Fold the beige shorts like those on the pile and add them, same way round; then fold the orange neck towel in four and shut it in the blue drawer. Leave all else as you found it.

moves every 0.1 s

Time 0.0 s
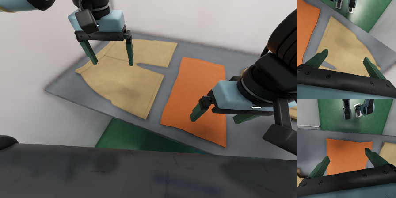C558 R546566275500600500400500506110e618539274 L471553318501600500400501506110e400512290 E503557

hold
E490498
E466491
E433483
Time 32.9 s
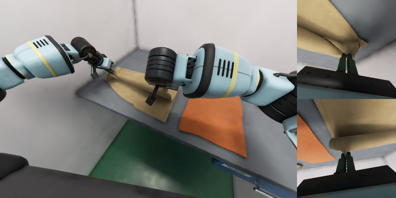C548 R519574335523577560407500536004e581541286 L442587384516582554404500528006e388540292 E508548

R491516482502501499500e495491501 L498505497503502499500
R492516482502502499500e494490501 L497504497503502499500
R492518482502502499500e491493502 L498506497502502499500
R492517483502501499500e492497502 L498505497502501500500
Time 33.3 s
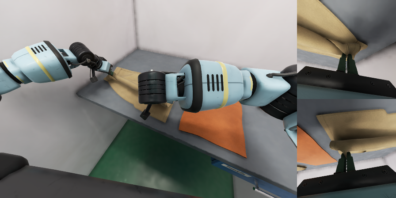C548 R515582327525574562407500538004e578537286 L441590383519580557405501531006e385541290 E508548

R493517484502501499500e491497502 L498505497503501500500
R494515486e488496502 L498503498503501499500
R494516486501501499500e489499502 L498504498502501499500
R495516487501501499500e489499502 L498503499502501500500
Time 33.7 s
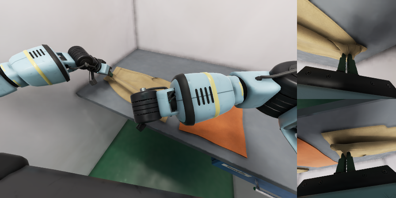C548 R513589321527572564408500539004e574537287 L441591382521578559405500532006e383543288 E508548

R495515489501501499500e487493501 L499502499502501500500
R496513490501501499500e489498501 L499503498501501500500
R498507494e495502501
Re500504501
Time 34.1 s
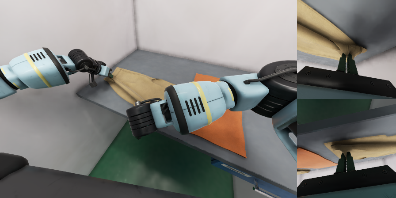C548 R511593318528571565408500540004e570536288 L441592381522577560406500534006e382543287 E508548

L499499501
hold
hold
hold
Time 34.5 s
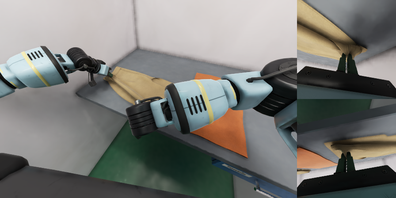C548 R511592318528571565408500540004e570535288 L441591381522577560406500534006e381543287 E508548

R502493504 L500496503501500500500
R505485509 L501492506501499500500
R507481512500500500500 L502490508501499500500
R507480514e507486497 L504489508502499500500
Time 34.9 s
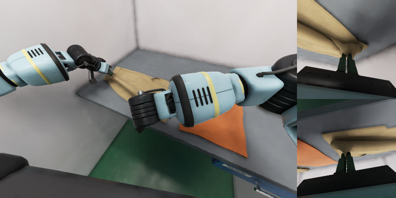C548 R513587322528570565408500539004e572533287 L441589383522576561406500533006e382543288 E508548

R507478516501499499500 L504488509502499500490
R508477517 L504488510502499500500
R509478519 L505490510
R510478520 L505489511502499500500
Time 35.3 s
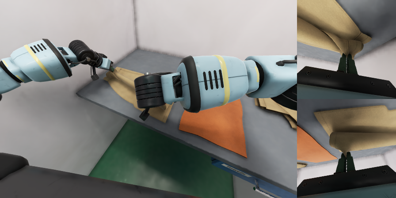C548 R516578330528570566408500539004e576528286 L444584388521575563405500532005e385541290 E508548

R510477521501500499500 L505488512502499499500
R510477521501499499500e509486495 L506489512502499499500
R510477522 L506489512502499499500
R511477523501499500500 L506489512503499500500
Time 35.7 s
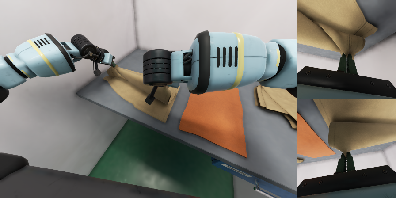C548 R521568339527569567407500538004e579523284 L446579393521572566405500531005e389540293 E508548

R511479523502499500500 L506489513
R511480523 L506490513502499499500
R511480524501499499500 L507491513502499499500
R511481524501499499500e502491497 L506492513503499500500
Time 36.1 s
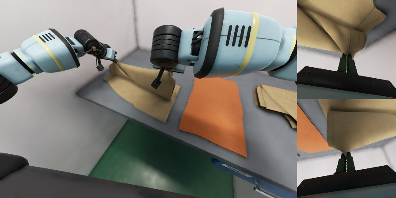C548 R526559349527568568407500536004e582520283 L449575398521570568405500530005e394539296 E508548

R511483523 L506492512503499500500
R511483523502499499500 L506492512502499499500
R510485522 L506494512502499499500
R510487522 L506495512502499500500
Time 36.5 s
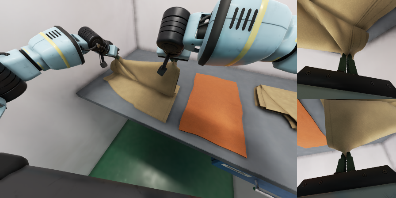C548 R530553359527566570407500535004e582518282 L451573404521568571404500528005e399539298 E508548

R509489520501499500500 L505495511502499500500
R509490519 L505495510502499499500
R509491518 L504497510502499499500
R508493517501500499500e496497500 L505498509502499500500
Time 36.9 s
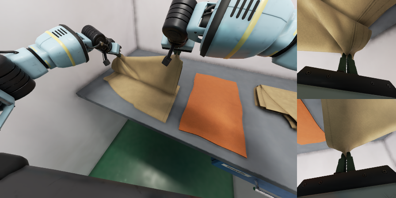C548 R534549367526566571406500535004e581518282 L453571408520566573404500527005e404539300 E508548

R507495516 L504499509502499500500
R506496514501499500500 L504499508
R506498512501499500500 L503500507501500500500
R506499510 L503500505501500500500
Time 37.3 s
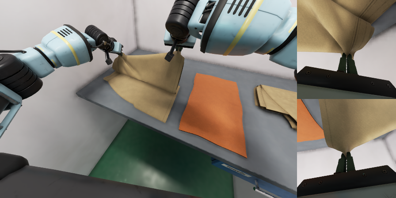C548 R537547373526565572406500534004e580518283 L455571411520564574404499527005e408539302 E508548

R503500506 L501500503
hold
R500500500
L500500500
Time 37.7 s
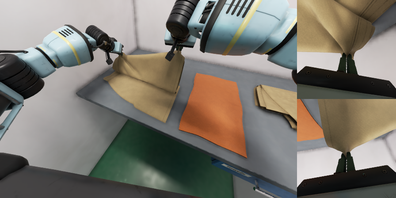C548 R537547374526565572406500534004e580519283 L455571412520564574404499527005e409539302 E508548

hold
hold
hold
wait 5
R502495503501500499500 L501497503502500499500
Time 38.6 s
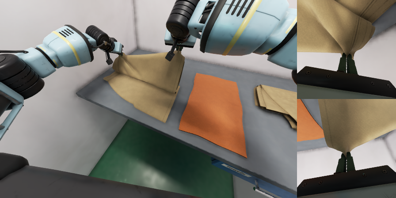C548 R537547374526565572406500534004e579519283 L455571412520564574404499527005e409539302 E508548

R503491506503500499500 L503493506503500499500
R504487508504500499500 L504491508504500499500
R505485510504500498500 L505489510505500498500
R505483511504500498500 L505488511505499498500
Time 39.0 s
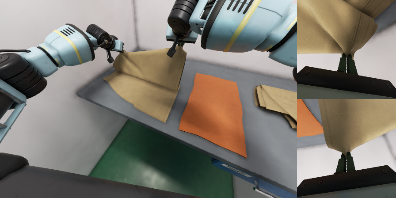C548 R539543378527561575406500534004e579518283 L457567415522559578404500527005e411539303 E508548

R505483511504500498500 L505488511505499499500
R506483511505500499500 L505487511506500499500
R506483511505500499500e496493499 L504488511506500498500
R504486509504499498500 L504490509505500498500
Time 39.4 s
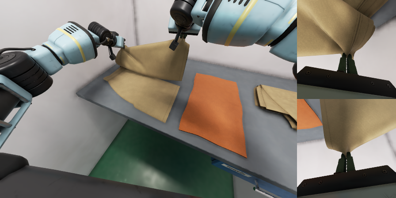C548 R541536382528555579406500534004e577516283 L459562420523553582404500526005e415538304 E508548

R503489507 L503493507503500499500
R502494504501500499500 L501496504
L501498501501500500500
hold
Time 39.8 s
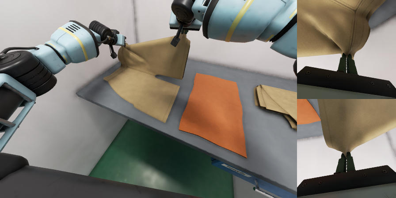C548 R542533384528553580406501533004e576515282 L460560421523550583404500527005e418538304 E508548

L499500500
hold
hold
hold
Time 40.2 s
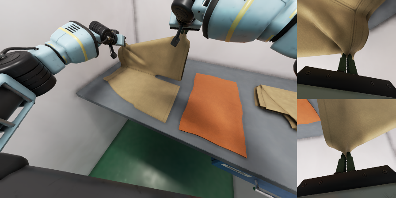C548 R542533384529553580406501533004e576515282 L460560421523550584404500527005e417538304 E508548

hold
hold
hold
hold
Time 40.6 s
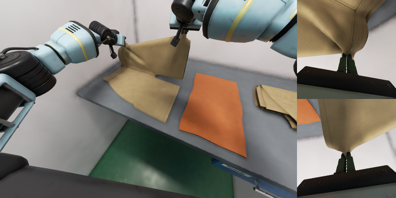C548 R542533384529553580406501533004e576515283 L460560421523550584404500527005e417538304 E508548

hold
hold
hold
hold
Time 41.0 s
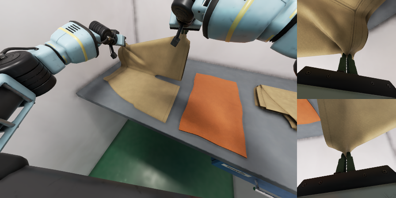C548 R542533384529553580406501533004e576515283 L460560421523550584404500527005e417538304 E508548

hold
hold
hold
hold
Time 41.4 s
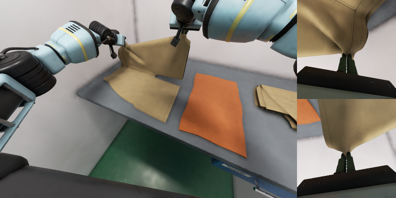C548 R542533384529553580406501533004e576515283 L460560421523550584404500527005e417538304 E508548

hold
hold
hold
hold
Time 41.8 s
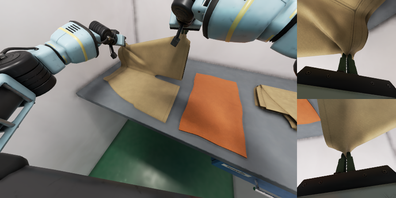C548 R542533384529553580406501533004e576515283 L460560421523550584404500527005e417538304 E508548

hold
hold
hold
hold
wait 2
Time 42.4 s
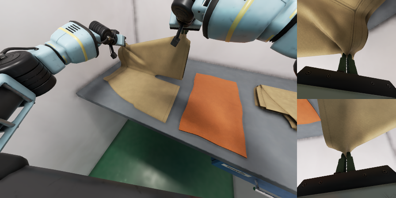C548 R542533384529553580406501533004e576515283 L460560421523550584404500527005e417538304 E508548

hold
R498502495 L499501498
R496504490 L498502495
R495505487501501500500 L497503494
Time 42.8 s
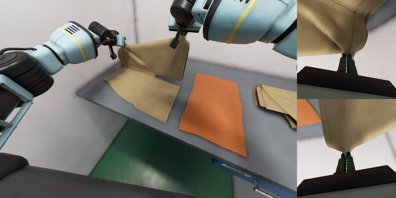C548 R541534382529553580406501533004e577515282 L460561420523550584404500527005e416538304 E508548

R494505486 L496503493
R493506485 L496504493
R492507484 L496504492
R492508482e505497498 L496504491500501500500
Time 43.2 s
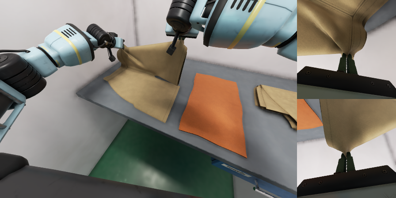C548 R538537375529552580406500534004e580515282 L458562417523550584404500527005e410539303 E508548

R492509482500501500500e505497497 L495504491
R491509481e504499498 L496505491
R491511480e504501499 L496506491
R491511480500501500500e501500500 L495506490500501500500
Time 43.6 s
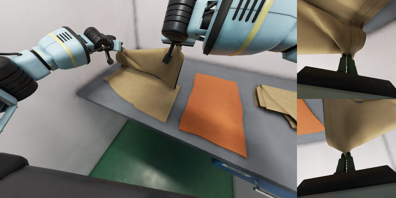C548 R534541367530552580406500535004e582514281 L456564413524550583404500528005e405540301 E508548

R491512480 L495506490
R490513479 L495507490
R490515479500501500500 L496507490
R491516480 L495508490500501500500
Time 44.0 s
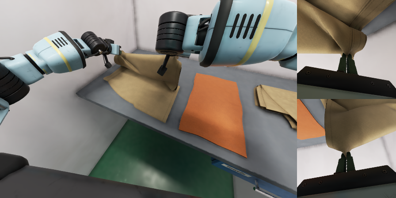C548 R530547358531552580407500536004e582515281 L454567408525550583404500529005e399541298 E508548

R490516480 L495508490
R491517481500501500500e496502502 L495508491500501500500
R491518482 L496509491
R491519482500501500500 L496510491
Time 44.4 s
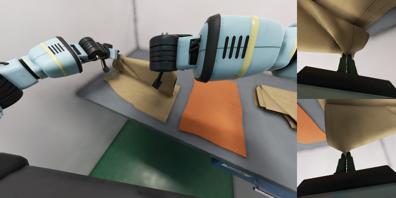C548 R525556349532551580407500537004e580518283 L452572404526550583405500530005e393544295 E508548

R492520483 L496510492500501500500
R493520484500501500500 L496509493
R493521485 L497510492
R493521486500501500500e491508504 L496510493
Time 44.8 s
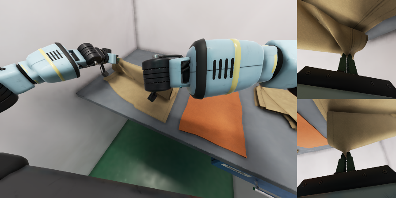C548 R522563343532551580407500538004e579522284 L451576401527550583405500531005e390545294 E508548

R494521487e492507503 L497510494500501500500e494500496
R494521488e493509504 L497510494e494500496
R495521488500501500500e493511504 L497509494
R495521489e492512504 L497510494
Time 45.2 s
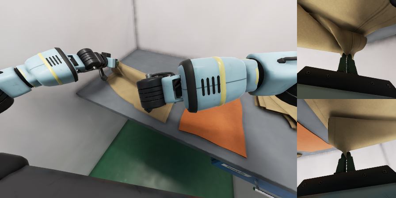C548 R520573338533551579408500539004e576525285 L449580398527550582405500531005e388546292 E508548

R495519491e493512504 L498509495500501500500
R496517491501501500500e494509503 L498508496
R497517492 L498509496
R497516493 L498508496
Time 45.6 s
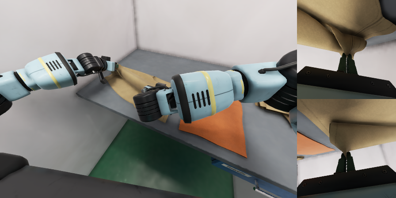C548 R518580335534550580408499540004e573530287 L449584396528550582405500532005e386548290 E508548

R497514493 L498505497
R497514493 L499506497
R498511495 L499506497500501500500
R499507497
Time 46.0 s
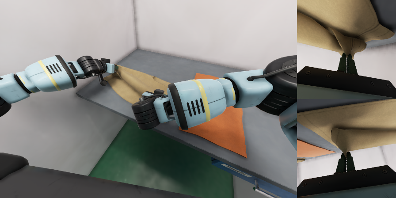C548 R517585332534550580408499540004e571534287 L448586395529550582406500533005e385549290 E508548

L499501500
hold
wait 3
R503495505 L501498503
R505490510 L502495505500499501500
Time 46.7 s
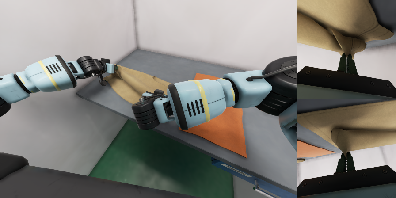C548 R517585333534550580408499540004e572534287 L448586396529550582406500533005e385549290 E508548

R507486514e505489498 L503493507
R508484515e507486497 L504492508499499500500
R508482517499499499500 L504492509
R509481519 L504489510
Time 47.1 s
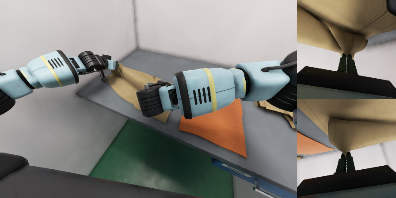C548 R520578340534550580408500539004e575529286 L450582399528551582405500532005e388547292 E508548

R510480521 L505492510500499500500
R511478522500499500500 L505489511
R511477523 L506488512500499500500
R512475524500499500500e508487495 L506487513499499501500
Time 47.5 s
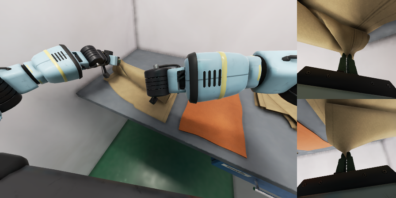C548 R525569349533551580408501538004e579525285 L452578404527551582405500531005e393545295 E508548

R512474525e506486495 L506488513
R512474525499499500500e505489496 L505487513500499500500
R512474525e505491496 L505487513500498500500
R513474526500499500500e504490496 L506487513
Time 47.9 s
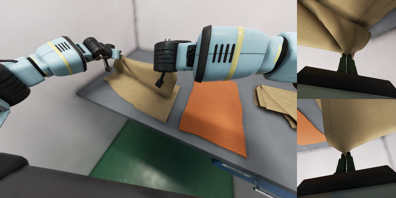C548 R530558360532552579407501537004e581520283 L454573409525552582404500530005e400542299 E508548

R513475526 L506488513
R512475525500499500500 L506487512500499500500
R511476523 L506489511
R510477522500499500500 L505489511499499500500
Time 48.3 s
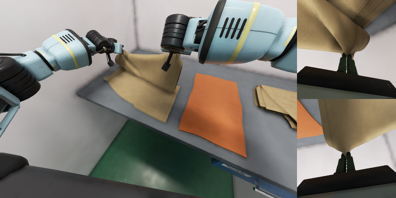C548 R536547371531552579407501536004e581517282 L457568415524552582404500528005e407540301 E508548

R509478521 L504489511
R510479520500499500500 L505489511500499500500
R509482518 L504491510
R508483516500499500500 L504492508500499501500
